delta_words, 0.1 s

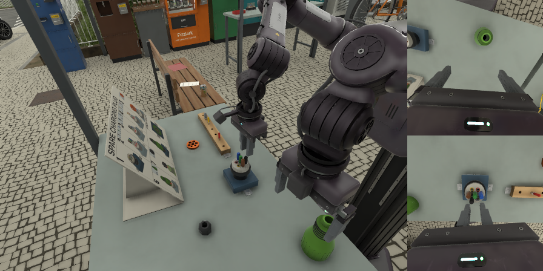R 94 446 488, 0 100 0, -43 0 90, 21. L 160 379 235, 0 100 0, 47 0 -88, 110. Base. Camera 583, -5 62 79, 100 9 0

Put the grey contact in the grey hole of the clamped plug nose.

R left 16 up 5 away 45 ccw 3 L away 1 tipaway 0 B500500500
